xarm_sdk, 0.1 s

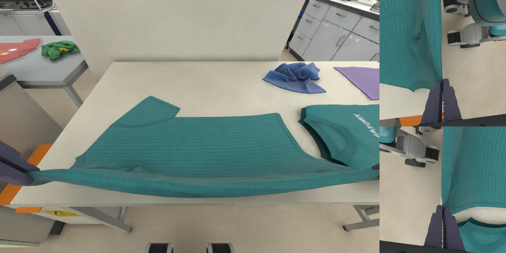R 254 -333 984, 0 0 -100, 100 2 0, 4. L 245 263 994, 0 0 -100, -100 -2 0, 4. Base. Head 0 49. Camera 148 0 1219, 66 0 -75, 0 -100 0
right.set_servo_cartesian([254.5, -332.9, 984.4, 179.7, 0.0, 91.0])
right.set_gripper_position(24)
left.set_servo_cartesian([245.2, 263.4, 993.7, -179.8, 0.0, -88.9])
left.set_gripper_position(27)
base.move(0.0, 0.0, 0.0)
head.move(0.0, 48.7)

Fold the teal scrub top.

right.set_servo_cartesian([254.5, -332.9, 1004.4, 179.8, 0.0, 91.1])
right.set_gripper_position(4)
left.set_servo_cartesian([245.2, 263.4, 1013.7, -179.8, 0.0, -88.8])
left.set_gripper_position(7)
